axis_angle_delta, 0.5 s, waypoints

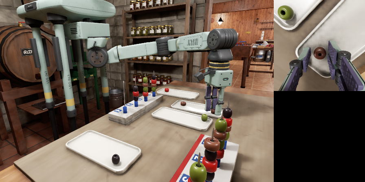R 837 -20 37, 0 0 -100, -69 72 0, 32. Base. Camera 942 -661 291, -55 78 -29, 82 57 -3

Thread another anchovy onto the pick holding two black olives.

position: 0.0 0.0 -0.1; gripper: 1.8
